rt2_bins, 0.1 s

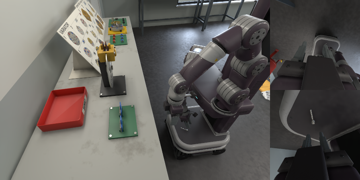R 113 52 333, -36 27 -89, -61 -79 0, 30. L 360 228 714, -1 0 -100, 0 -100 0, 56. Base. Camera 567 631 1303, -6 -73 -68, -99 12 -4

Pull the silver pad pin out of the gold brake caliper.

0 127 129 120 127 127 127 174 128 128 128 128 128 128 103 128 128 128
